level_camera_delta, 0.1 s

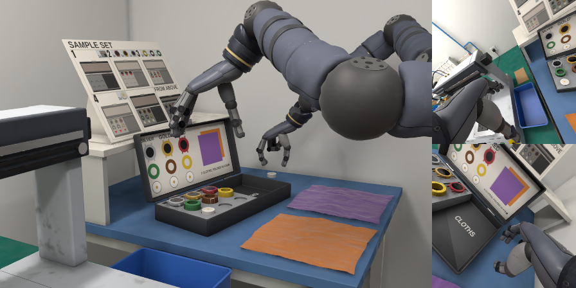R 182 340 1381, 0 100 -1, -91 0 42, 47, tips 15 16 124, 24 78 126, 6 78 126, -10 40 66, -21 39 59. L -14 147 842, 0 100 0, 97 0 -23, 96, tips 15 12 123, 21 -106 124, 4 -106 125, -13 -107 122, -28 -104 102. Base. Camera 432, 0 20 98, 100 0 0

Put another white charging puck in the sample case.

R507506540501508500501t500500500i500500500m500500500r500501499l500500499 L500500500 B500500500
